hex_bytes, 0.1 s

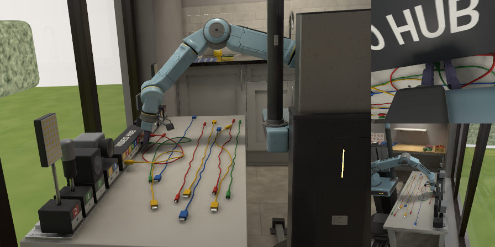R -181 431 1362, -22 98 3, 15 1 99, 18. Base. Camera 469, -2 26 97, 100 6 0

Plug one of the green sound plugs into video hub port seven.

8007FF7EF800800800A61800800800
